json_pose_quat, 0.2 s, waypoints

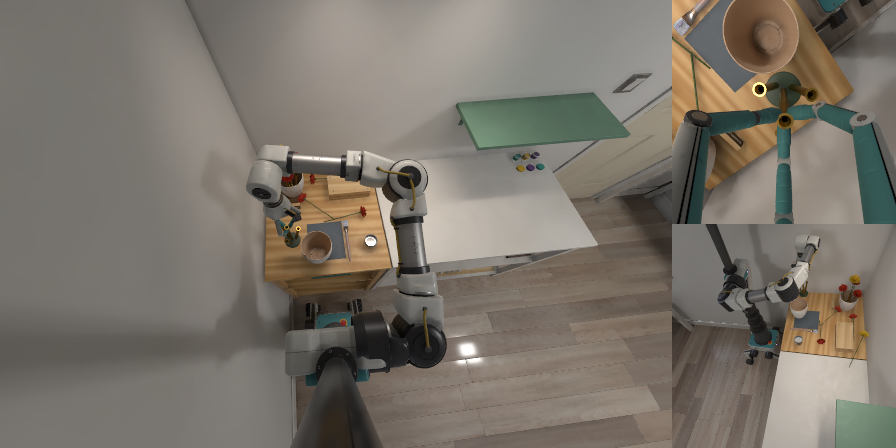R 419 151 1093, 1 0 -100, -39 92 0, 5, tips 0 -9 197, 9 5 198, -7 4 197. Base. Camera 71 -5 1854, 42 -3 -91, -8 -100 0
{"arm": {"position": [0.419, 0.151, 1.093], "rotation": [0.004, -0.202, 0.979, 0.002], "gripper": 0.005, "thumb": [0.000, -0.009, 0.197], "index": [0.009, 0.005, 0.198], "middle": [-0.007, 0.004, 0.197]}, "base": [0.000, 0.000, 0.000]}

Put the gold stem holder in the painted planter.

{"arm": {"position": [0.407, 0.091, 1.100], "rotation": [0.000, -0.230, 0.973, -0.001], "gripper": 0.012, "thumb": [0.000, 0.005, 0.192], "index": [-0.016, -0.009, 0.185], "middle": [0.015, -0.004, 0.187]}}
